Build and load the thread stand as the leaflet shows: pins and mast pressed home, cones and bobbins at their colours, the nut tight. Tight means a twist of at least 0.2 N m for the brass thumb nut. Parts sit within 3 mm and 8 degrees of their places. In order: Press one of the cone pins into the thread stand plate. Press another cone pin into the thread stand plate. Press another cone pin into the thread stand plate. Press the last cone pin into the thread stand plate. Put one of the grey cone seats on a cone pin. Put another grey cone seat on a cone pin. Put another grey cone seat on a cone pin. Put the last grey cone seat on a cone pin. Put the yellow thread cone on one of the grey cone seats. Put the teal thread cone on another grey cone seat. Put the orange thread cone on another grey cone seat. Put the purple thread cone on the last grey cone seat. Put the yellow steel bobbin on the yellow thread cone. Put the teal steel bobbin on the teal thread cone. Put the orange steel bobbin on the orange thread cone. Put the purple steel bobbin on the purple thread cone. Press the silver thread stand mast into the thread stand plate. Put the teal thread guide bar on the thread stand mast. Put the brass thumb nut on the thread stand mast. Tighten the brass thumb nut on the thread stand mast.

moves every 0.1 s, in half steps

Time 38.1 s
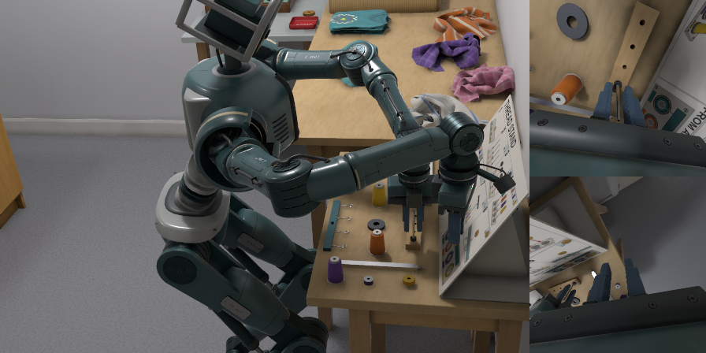C532 R572710525500600500459500409022e499667512 L562747584500600500599500489013e543674655

L500510500
hold
hold
hold
L500488500
L500472500
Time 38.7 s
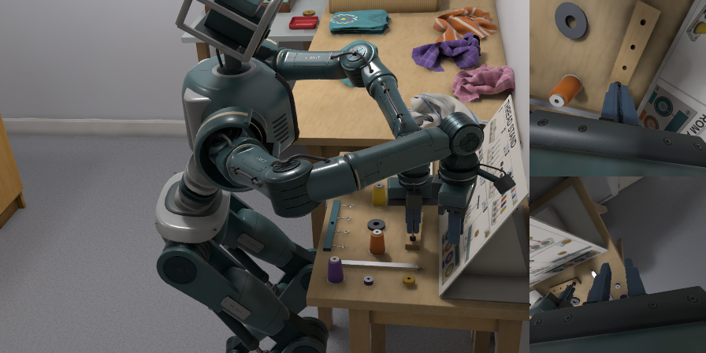C532 R572710525500600500459500409022e499668512 L562746584500600500599500489004e543674655

L501456503
L501444505500502500500
L505428519500510500500
L509418537500516500500e506448542
L511424562502526501500e513448563
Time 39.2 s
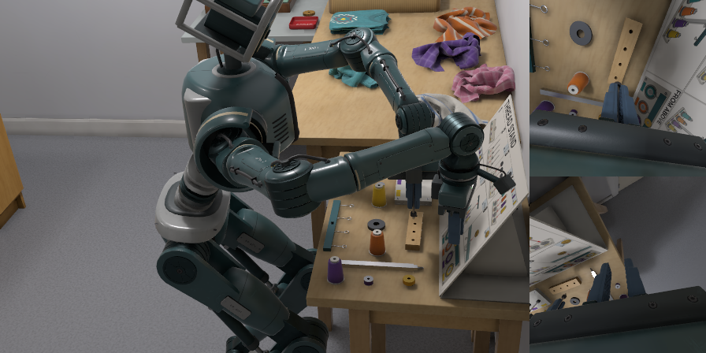C532 R572710525500600500459500409022e499668512 L563730588500600500598500483004e544665661

L513440579502536501500e518456582
L516460592501542503500e522468595
L519474600501544503500e520480601
L519484603502546501500e516488601
L517488604502546501500e510494600
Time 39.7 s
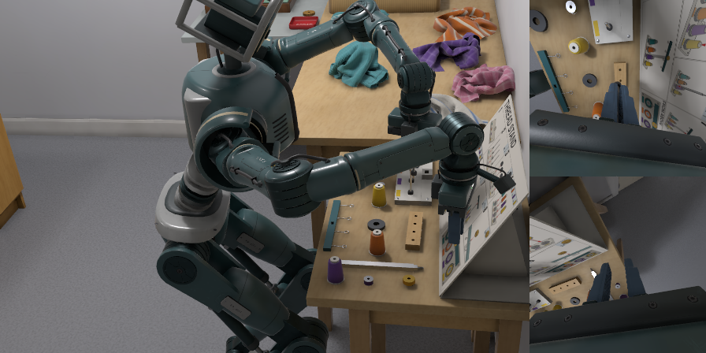C532 R572710525500600500459500409022e499668512 L568719613500600500585500447004e549657685

L517488604502546501500e504498599
L519488603500546500500e497502597
L519488603500546500500e492504595
L518488602502548501500
L518488602502548501500
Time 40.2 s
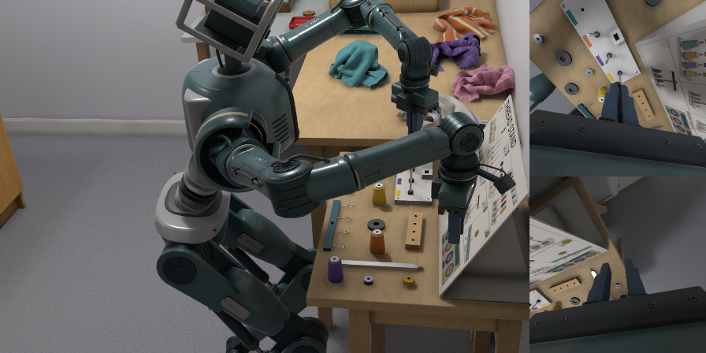C532 R572710525500600500459500409022e499668512 L573716641500600500555500416004e547658712

L519492603502546501500
L518498598502544501500
L516510592502542501500e474516570
L513528579500536500500
L512544564500530500500
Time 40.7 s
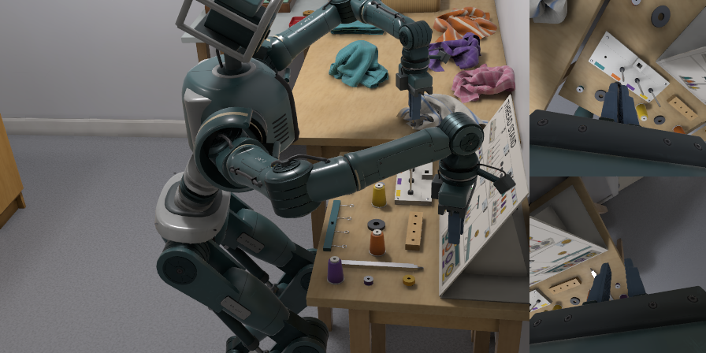C532 R572710525500600500459500409022e499668512 L577716664500600500521500402004e541663733

L509558544502522501500
L506562529500514500500
L503562515500508500500
L500560507
L499558502
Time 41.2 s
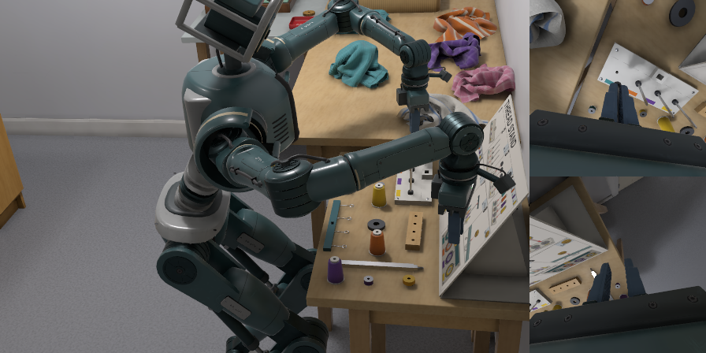C532 R572710525500600500459500409022e499668512 L579734674500600500506500400004e540672738

L500554500
L500546500e504510498
L498534499e504508498
L498516499e502508501
L500504500e500502500
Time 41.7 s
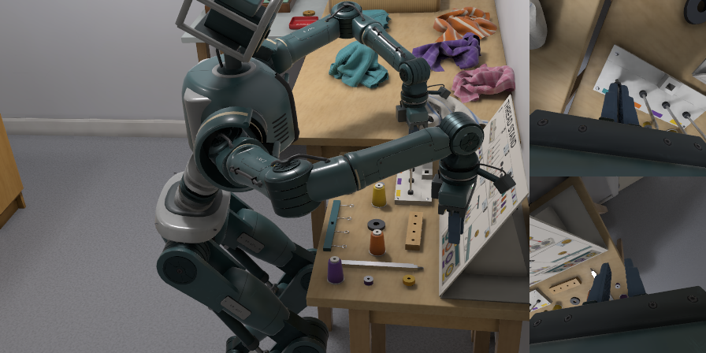C532 R572710525500600500459500409022e499667512 L579744674500600500507500400004e542675738

hold
hold
hold
L500500500
L500502500
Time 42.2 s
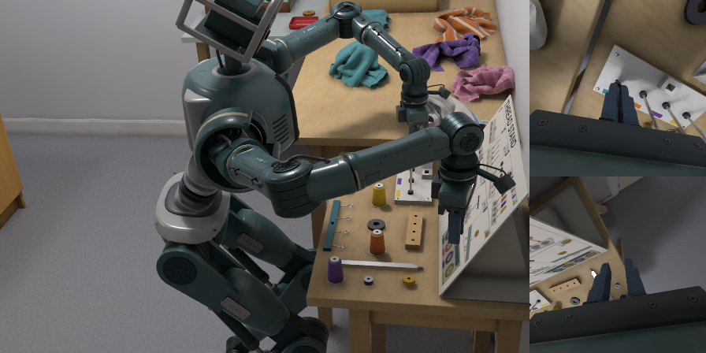C532 R572710525500600500459500409022e499668512 L579744674500600500507500400004e541675738

L502504501
L502506501
L502506501
L500506500
L500506500
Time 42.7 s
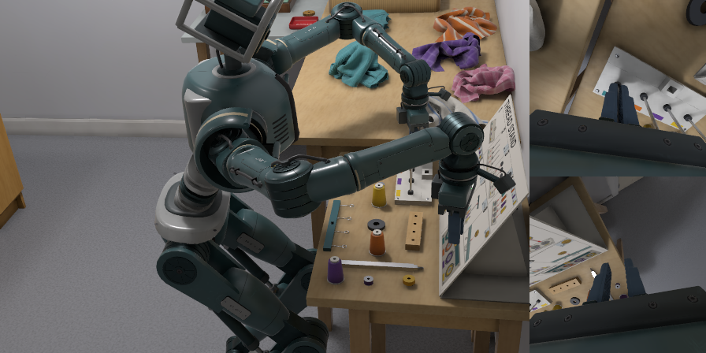C532 R572710525500600500459500409022e499668512 L579746674500600500507500400004e542676738

L500506500
hold
hold
L500510500
L500518500
L500522500
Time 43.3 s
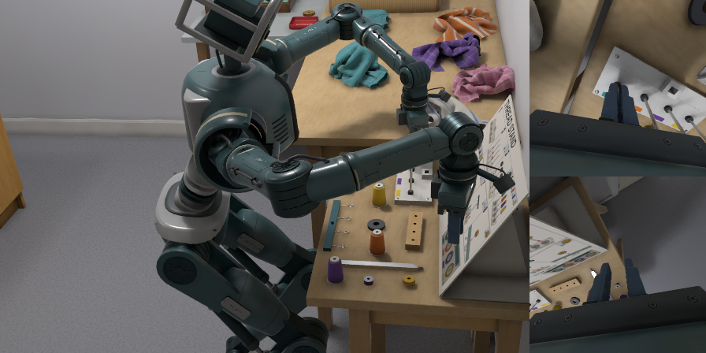C532 R572710525501600500459500409022e499668512 L579747674500600500507500400004e542676737

L500526500
L500532500
L500536500
L500530500498500499500
L500528500
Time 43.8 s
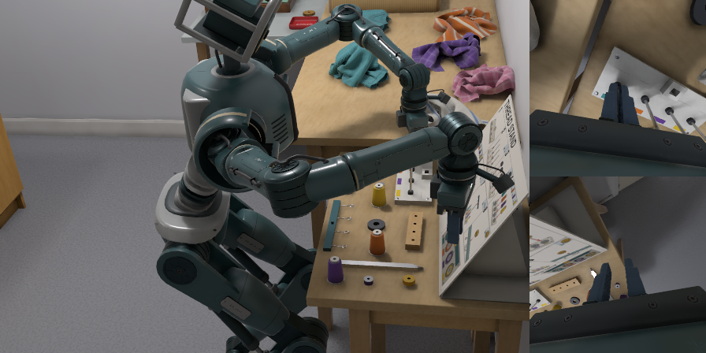C532 R572710525501600500459500409022e499668512 L579748674501600500507500400004e542677737

L500518500
L500508500499500502500
L500502500
L500500500
hold
hold
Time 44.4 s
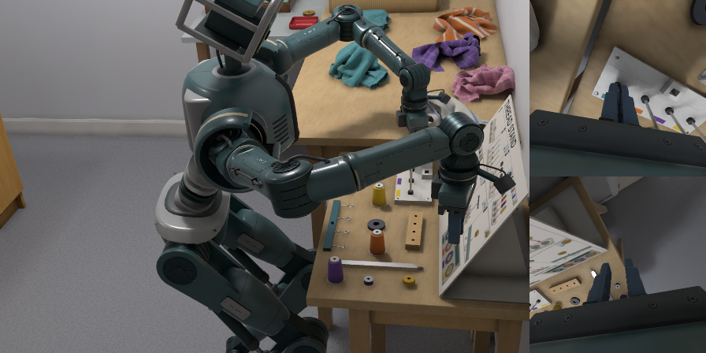C532 R572710525500600500459500409022e499668512 L579748674500600500507500400004e542677738

L500498500500500500518
hold
hold
hold
hold
hold
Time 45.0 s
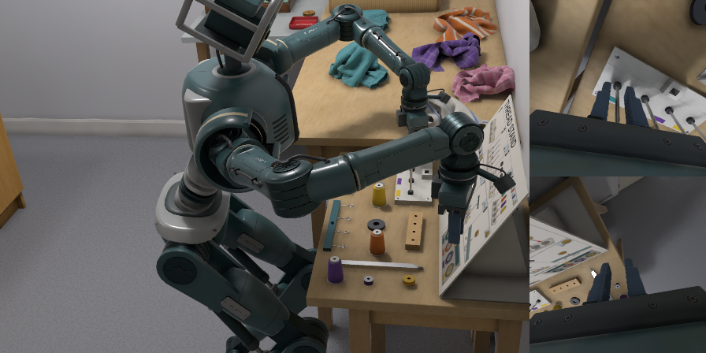C532 R572710525500600500459500409022e499668512 L579748674500600500507500400022e542677738

L500486500500500500533
L500466500
L500440500e493468500
L500422500
L497408498
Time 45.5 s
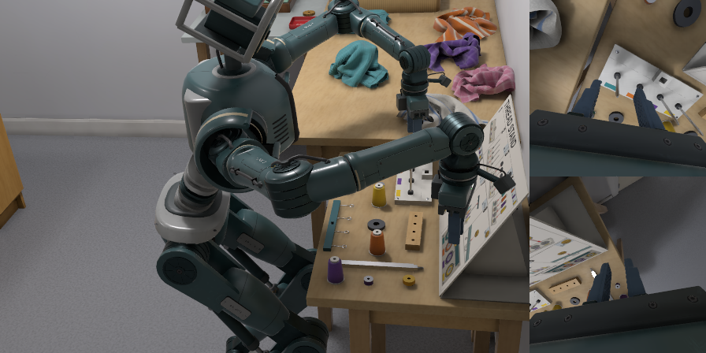C532 R572710525500600500459500409022e499668512 L579734674500600500507500400055e540672738

L484410496
L453456489500498500500
L423512481500496500500
L412546477499496502500e495504509
L412558477
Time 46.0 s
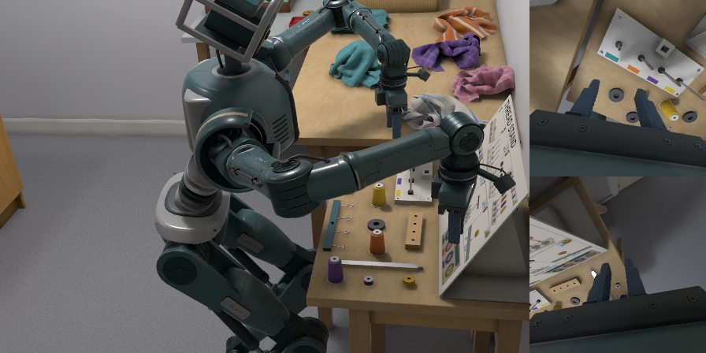C532 R572710525500600500459500409022e499668512 L563731670500600500509500400055e538668740

L417562480499498502500
L423566481499496502500
L442568485
L460566489
L480554495
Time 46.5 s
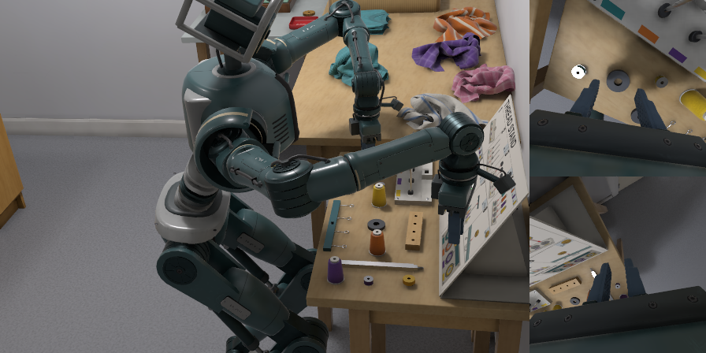C532 R572710525500600500459500409022e499668512 L548747666500600500511500401055e541674739

L492536498e508512491
L498518499
hold
hold
hold
L504508500
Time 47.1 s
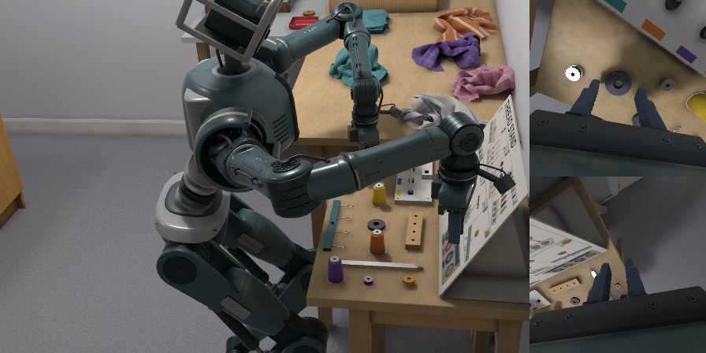C532 R572710525500600500459500409022e499668512 L547752665500600500511500401055e542676738

L506518501
L504522500
L500518500500500500482
L500512500
L500506500
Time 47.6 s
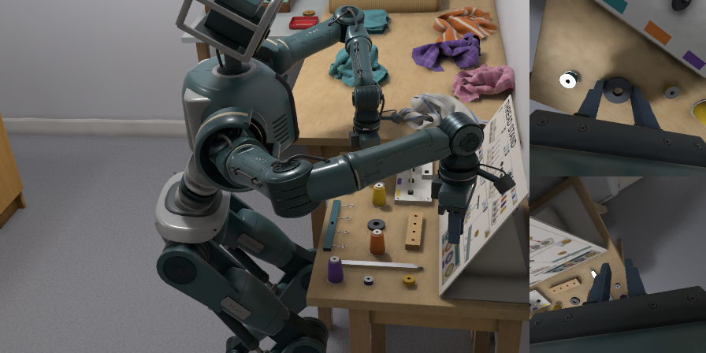C532 R572710525500600500459500409022e499668512 L548756666500600500511500401042e542678737

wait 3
L500502500500500500494
hold
hold
L500486500
L502468501
L508444502
L519428504
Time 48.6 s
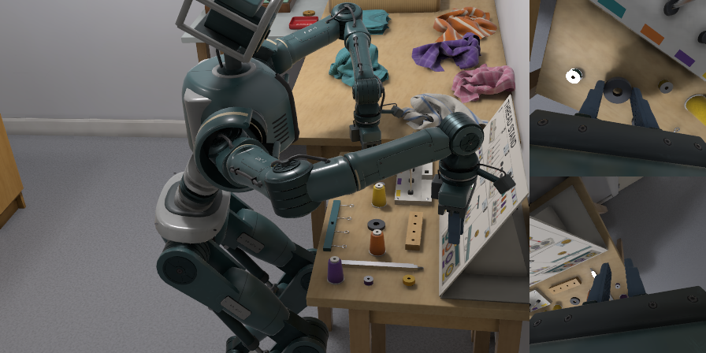C532 R572710525500600500459500409022e499668512 L548750666500600500511500401041e541676738

L538420510
L556422516e483464509
L572432518
L583444520
L586460524503500499500
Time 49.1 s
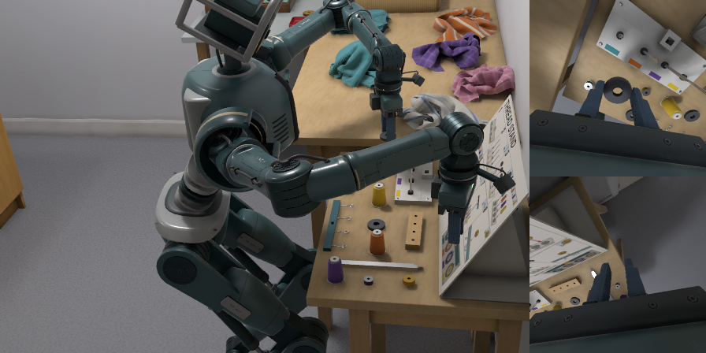C532 R572710525500600500459500409022e499668512 L564730670499600499511499401041e538668741

L582474522
L566496517
L544516511
L521526507
L505530503
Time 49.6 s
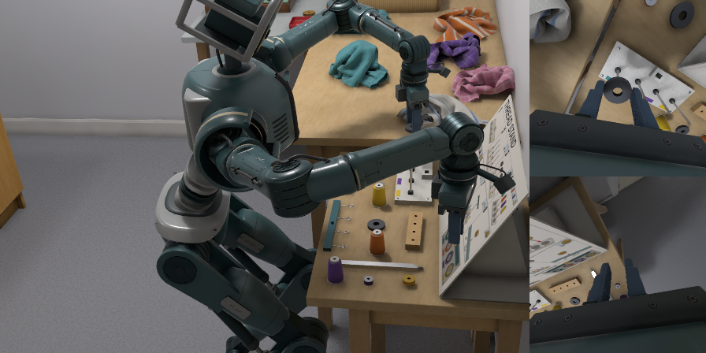C532 R572710525500600500459500409022e499668512 L578730674499600500511500401041e540670738

L500538500e503508499
L500548500
L498556499
L498562499
L500552500
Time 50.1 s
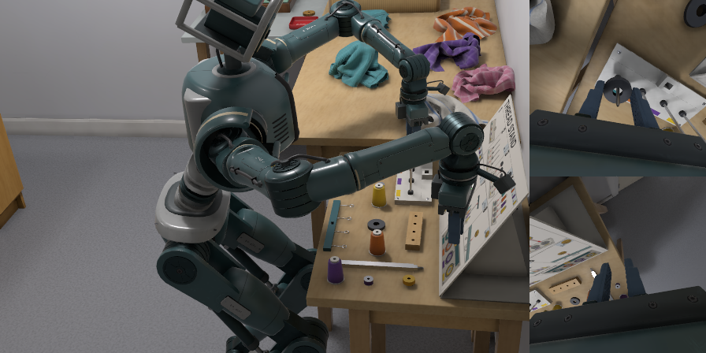C532 R572710525500600500459500409022e499668512 L578743674500600500511501401041e541675738

L500538500
L500518500
hold
L500500500
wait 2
L500506500
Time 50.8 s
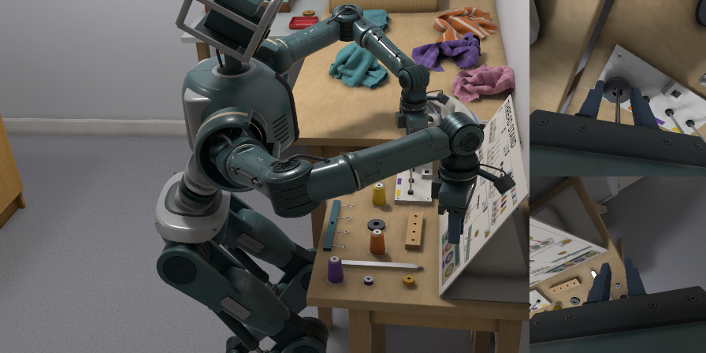C532 R572710525500600500459500409022e499668512 L578749674500600500511500401041e542677738

L500510500
L500512500
L500512500
L500514500
L500514500
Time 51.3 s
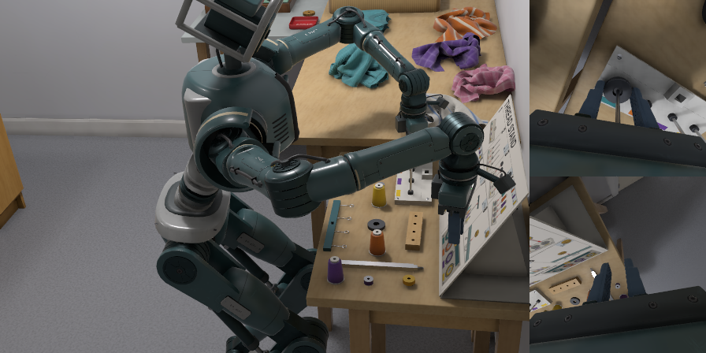C532 R572710525500600500459500409022e499668512 L578752674500600501511501401041e542679737

hold
hold
hold
hold
L500502500500500500514
hold
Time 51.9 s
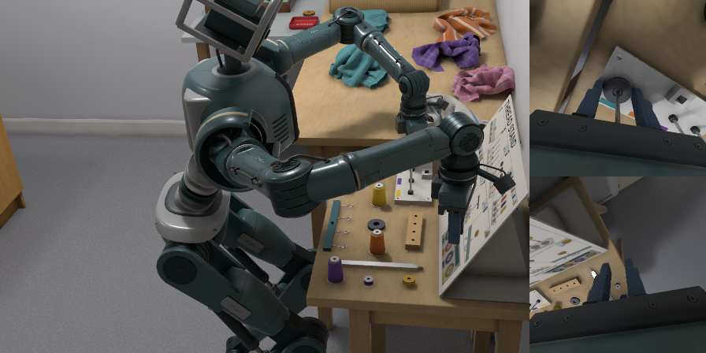C532 R572710525500600500459500409022e499668512 L578753674500600500511500401050e542679737

hold
hold
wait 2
L500484500
L500464500e495476501
L502438501
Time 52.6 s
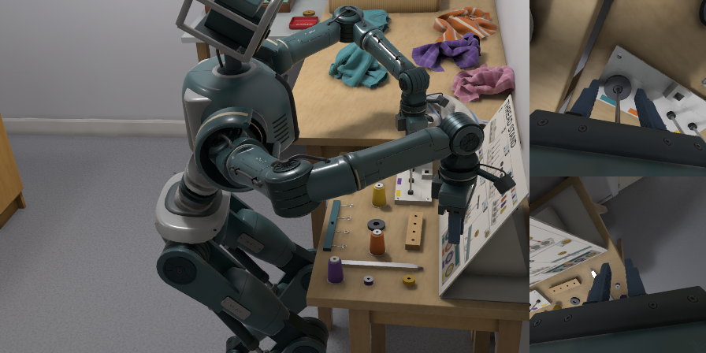C532 R572710525500600500459500409022e499668512 L578751674500600500511500401055e542677738

L500418500
L493404496500504500500
L481408489500512500500
L453448473500530500500
L425496457500548500500e503486490
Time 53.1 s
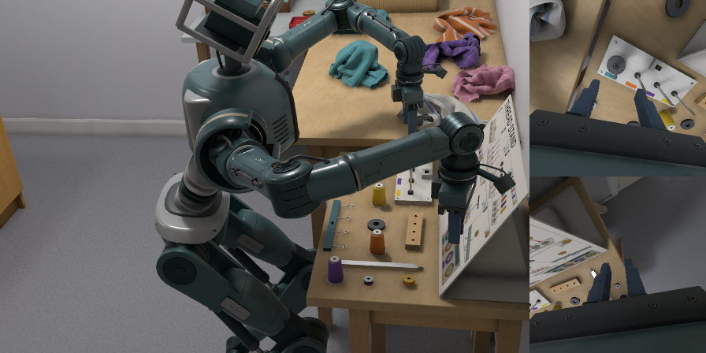C532 R572710525500600500459500409022e499668512 L573728671500600500500500400055e539669738

L411526449499558502500
L410538448499560502500
L409542450499558502500
L410542451500558500500
L411540449500556500500
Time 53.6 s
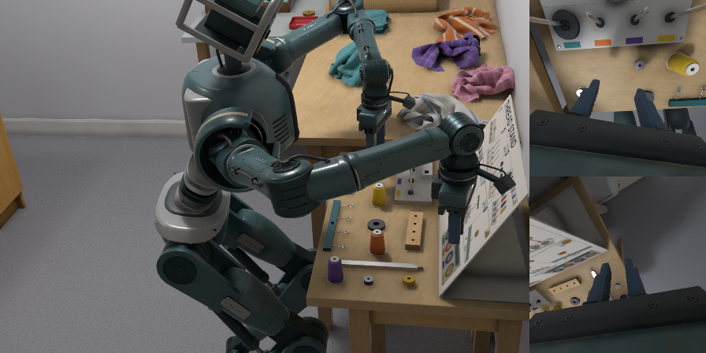C532 R572710525500600500459500409022e499668512 L550738658500600500448500414055e544671732

L415542451499554502500e530510443
L424544459499548502500
L438548467499540502500
L464542479499524502500
L484532491500510500500
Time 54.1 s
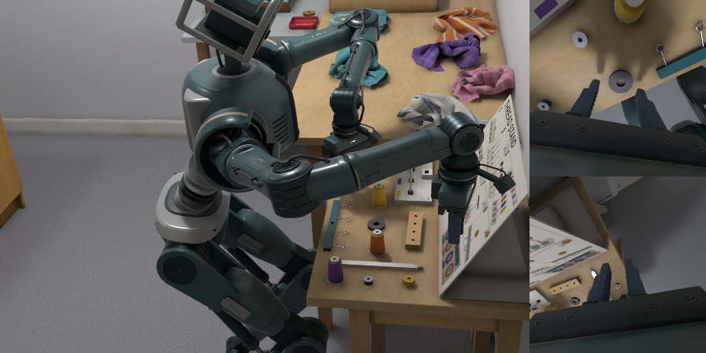C532 R572710525500600500459500409022e499668512 L533749648500600500420500440055e551675718

L496518500500502500500
L498506499
hold
hold
L501508498
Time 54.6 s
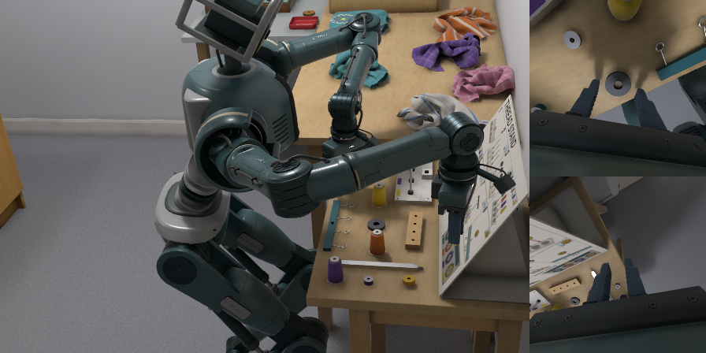C532 R572710525500600500459500409022e499668512 L532752647500600500419500442055e552677717

L501518498
L501520498
L501518498500500500482
L501512498
L501506498
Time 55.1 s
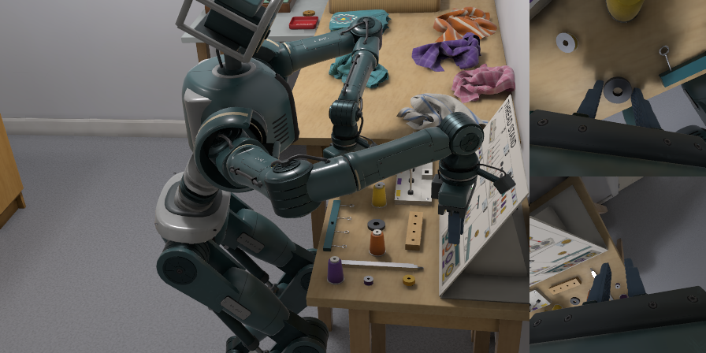C532 R572710525500600500459500409022e499668512 L532756647500600500419500442044e552680716

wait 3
L500502500500500500494
hold
hold
L500486500
L504470500
L520452505
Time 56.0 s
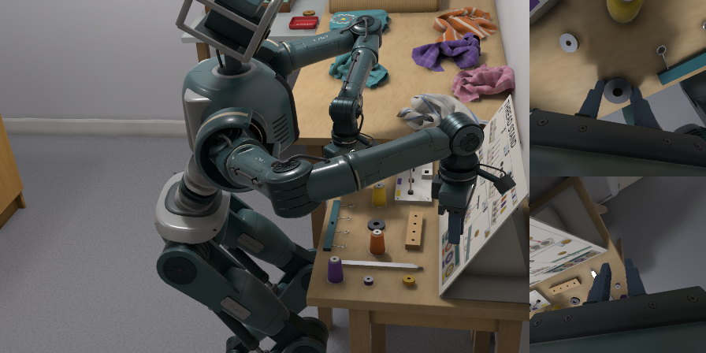C532 R572710525500600500459500409022e499668512 L532753646500600500419500442041e552678716

L535440511
L556436518e480464539
L573440521e478468538
L583448524
L586454526501500498500
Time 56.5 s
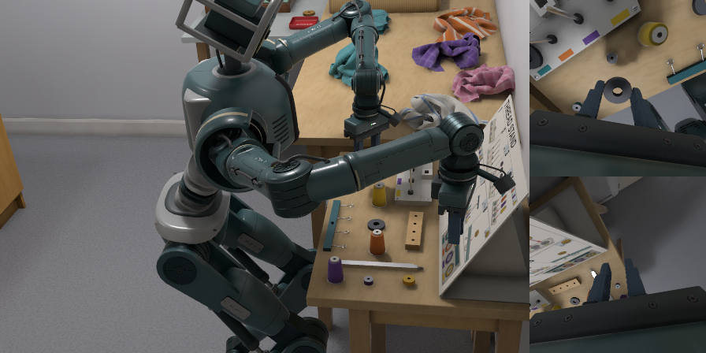C532 R572710525500600500459500409022e499668512 L545739651499600499419499442041e547671726

L586456526
L587460525
L583468524
L577476523e498492499
L561494519
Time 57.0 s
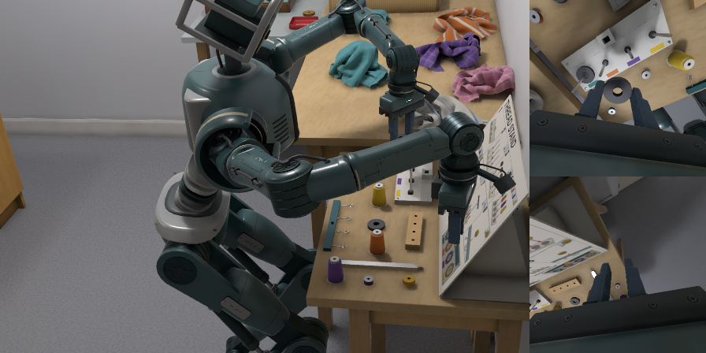C532 R572710525500600500459500409022e499668512 L570728658499600499419499442041e545669729

L543512513
L522524506
L506530501
L500538500
L500548500
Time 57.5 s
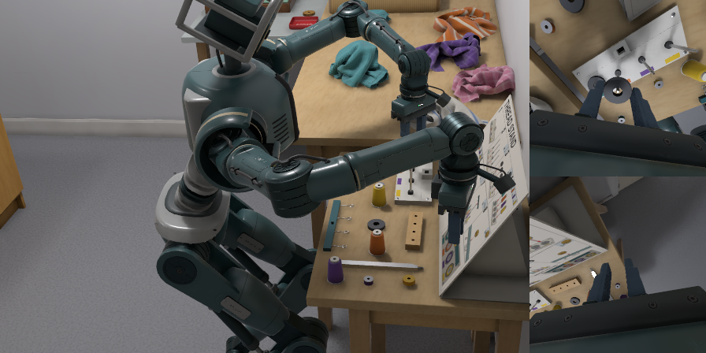C532 R572710525500600500459500409022e499668512 L576734660500600500419500442041e546672729

L498558499
L498562499
L500552500
L500536500e503512499
L500518500e501502498
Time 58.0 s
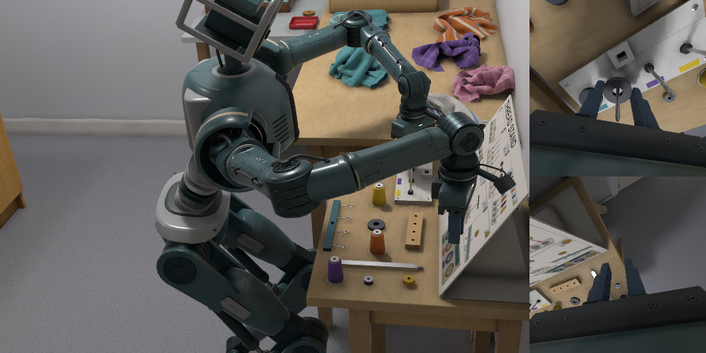C532 R572710525500600500459500409022e499667512 L576748660500600500419500442041e547679728

L500506500
hold
hold
hold
hold
L500504500
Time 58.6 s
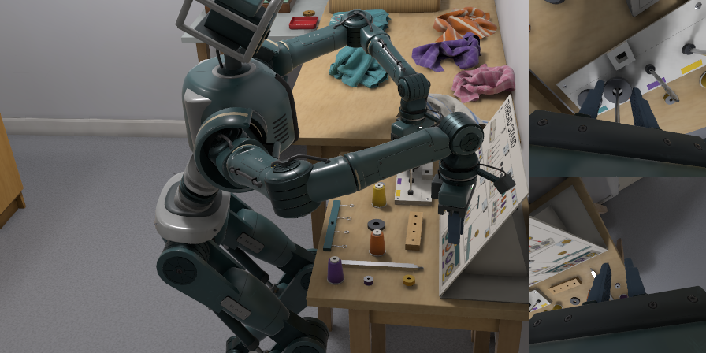C532 R572710525500600500459500409022e499668512 L576749660500600500419500442041e547679728

L499510502
L499514502
L500512500
L500512500
L498514499
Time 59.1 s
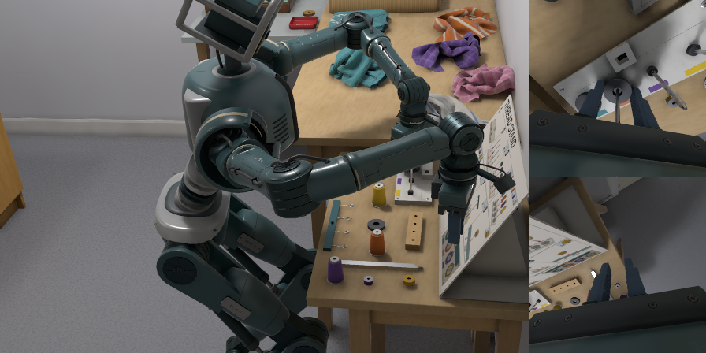C532 R572710525500600500459500409022e499668512 L576752660500600500419500442041e548680728

hold
hold
L500502500
hold
L500502500500500500514
hold
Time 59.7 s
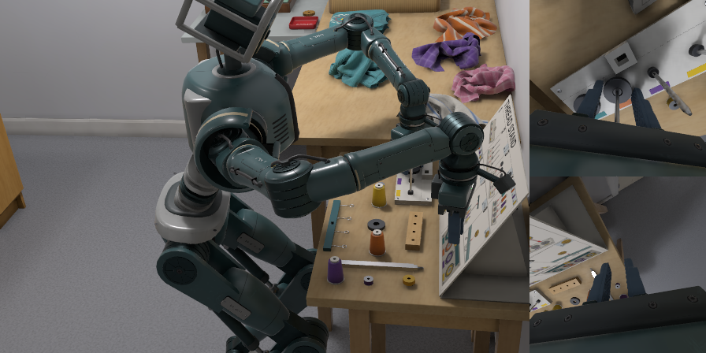C532 R572710525500600500459500409022e499668512 L575753660500600500419500442049e548681728

hold
hold
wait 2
L500482500
L502462501
L504436500500502500500
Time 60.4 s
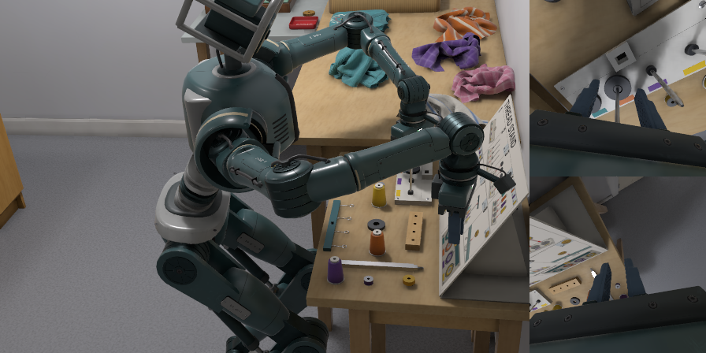C532 R572710525500600500459500409022e499668512 L576749660500600500419500442055e547679728

L508416498500504500500e493456500
L525406496500512500500
L546414492500522500500
L562444489500532500500
L571476485500536500500
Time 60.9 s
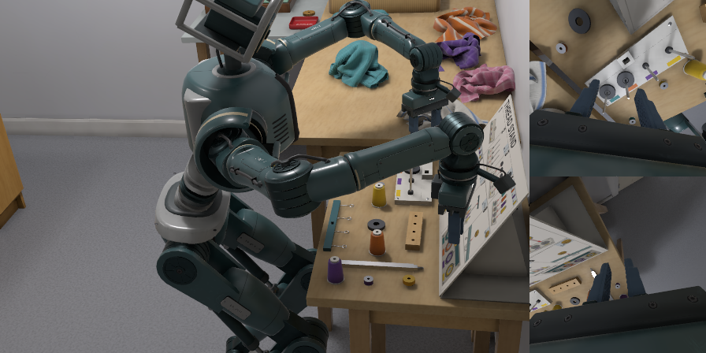C532 R572710525500600500459500409022e499668512 L584728659500600499411499455055e548671725

L575502485503538499500
L577514486503538499500
L574524487501538498500e519516446
L571532488499536497500
L564548488499532497500
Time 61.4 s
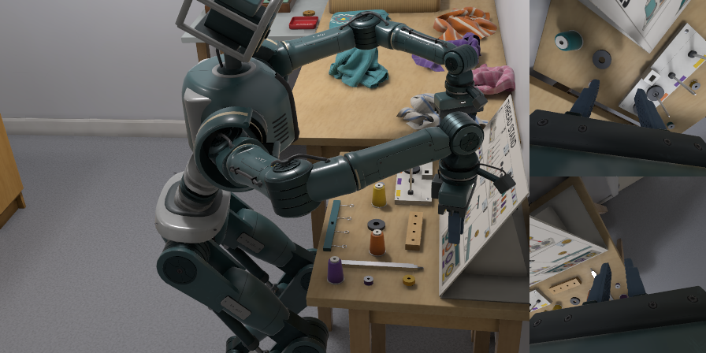C532 R572710525500600500459500409022e499667512 L604732655499600500401499488055e553675711

L554566490501526498500
L539574492501518498500
L524574495501512498500
L511560497
L504542500
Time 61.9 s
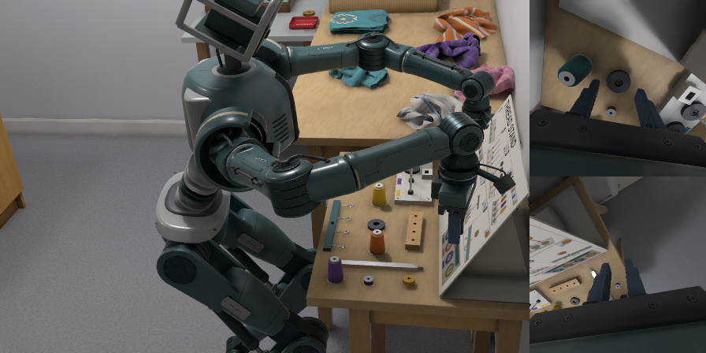C532 R572710525500600500459500409022e499668512 L613749653499600500400499503055e555686701

L502520501
L500506500
hold
hold
L497510501
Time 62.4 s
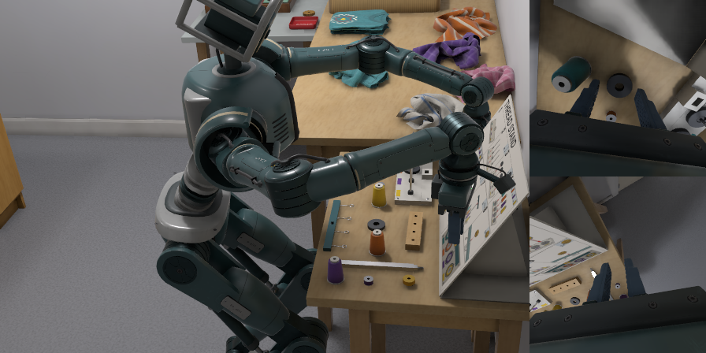C532 R572710525500600500459500409022e499667512 L613752653500600500400500503055e555688701

L493518500e499500506
L496522500
L500516500500500500482
L500512500
L500506500
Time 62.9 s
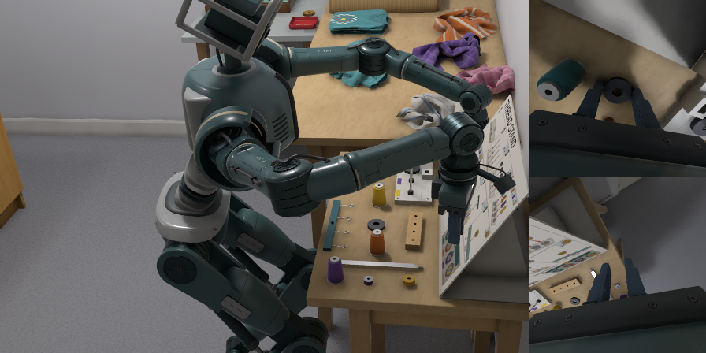C532 R572710525500600500459500409022e499667512 L612756653500600500400500503044e555689701

hold
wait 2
L500502500498500499494
hold
hold
L500488500
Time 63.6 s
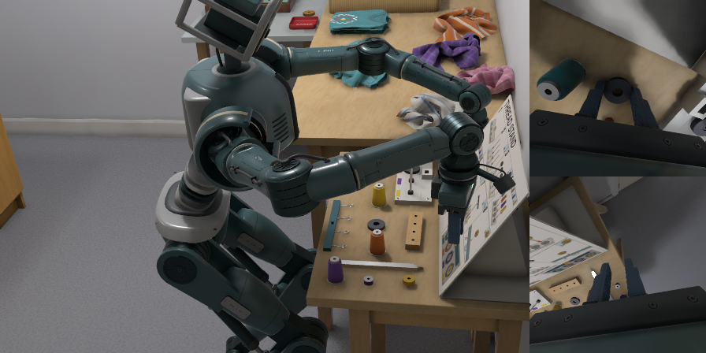C532 R572710525500600500459500409022e498667512 L612756653500600500400500503041e555689702

L497470498500502500500
L488446498500506500500
L472434496500510500500
L448432494500518500500
L426440488501528503500e488454541
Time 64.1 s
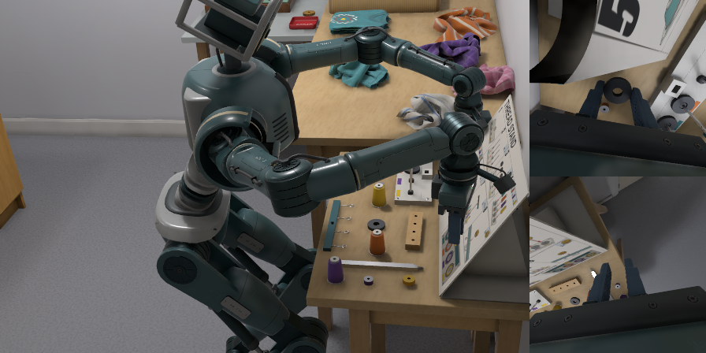C532 R572710525500600500459500409022e498667512 L606743652501600499401501511041e554682708

L414446485501532503500
L409450485501534503500
L409450485499534502500
L411454486501534503500
L418468486501530503500
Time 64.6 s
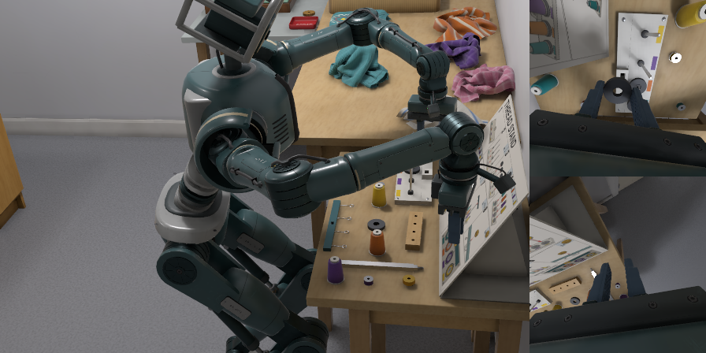C532 R572710525500600500459500409022e499668512 L583729648500600500409501541041e551673717

L431484488501526503500e494484510
L456504493499518502500
L480516495
L494516499500502500500
L498506499
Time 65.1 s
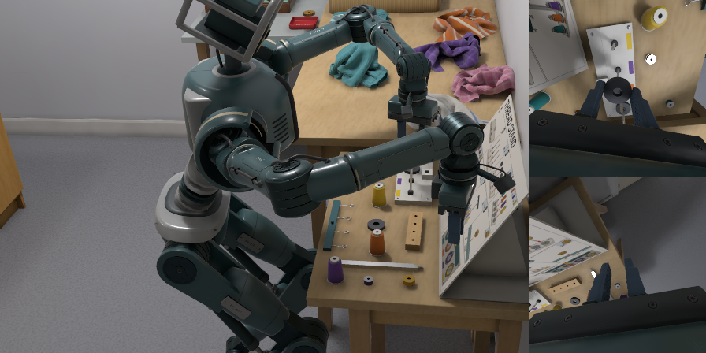C532 R572710525500600500459500409022e499668512 L573729646500600500415500553041e550672719

hold
hold
L500504500
L498508499
L498520499
